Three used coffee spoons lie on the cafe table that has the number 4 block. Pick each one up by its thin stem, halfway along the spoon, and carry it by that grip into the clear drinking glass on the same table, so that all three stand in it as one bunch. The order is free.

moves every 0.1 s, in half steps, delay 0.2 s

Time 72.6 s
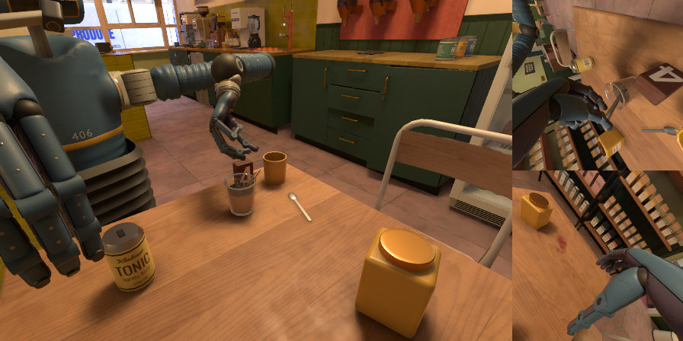C528 R455537298500600500576500435116t515473639i523611642m506611642r489611637e330544286 L493566401559566454574479564015t513477645i523440643m506454640r491465560e501537559

L555456514524520519500e519486454
L558478503524520519500e525488437
L559502491525520518500
L554524483525518518500
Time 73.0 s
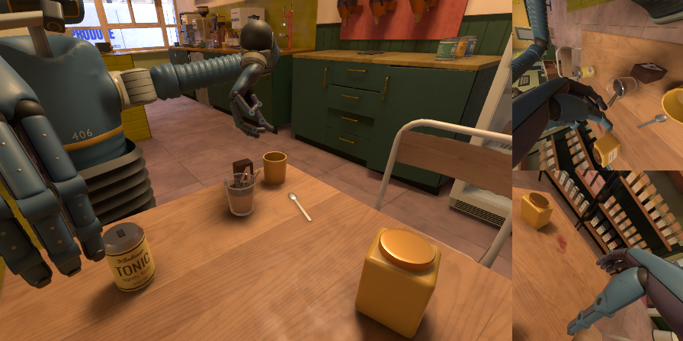C528 R455537298500600500576500435116t515473639i523611642m506611642r489611637e330544286 L504556405543580458585480549015t513477645i523440643m506454640r491465560e501532558

L546536476525518516500
L536544474525518516500
L529548473525518516500e527510393
L524554473525518516500e524512388
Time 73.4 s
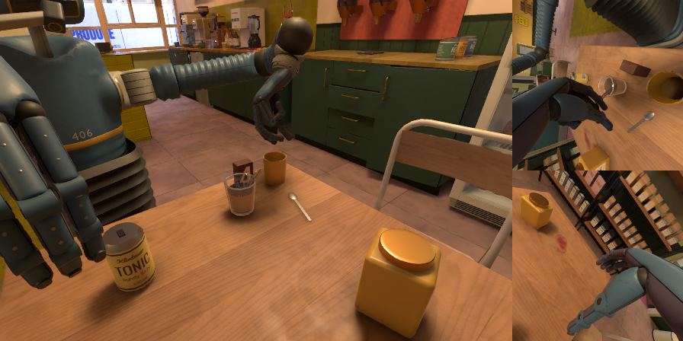C528 R455537298500600500576500435116t515473639i523611642m506611642r489611637e330544286 L514562402526592469593485532015t513477645i523440643m506454640r491465560e505532545

L522556473525518516500e521520387
L521560471525520516500e518524384
L518566470525520516500e514528377
L516568471524518515500e510534374
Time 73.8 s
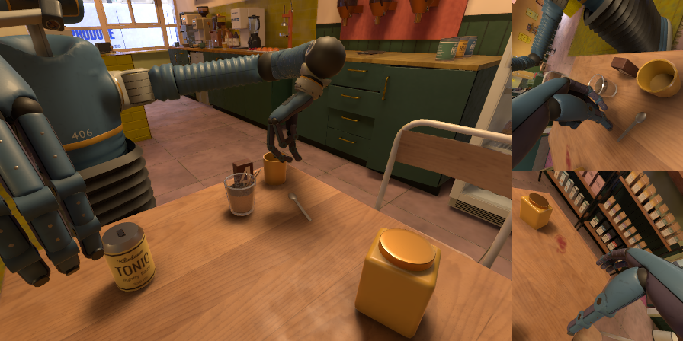C528 R454537298500600500576500435116t515473639i523611642m506611642r489612637e330543286 L519574397509598484598493517015t513477645i523440643m506454640r491465560e509533528

L513568473522518516500e504538380
L509576482518514513500e503544390
L505562488510508506500e501538420
L502536495
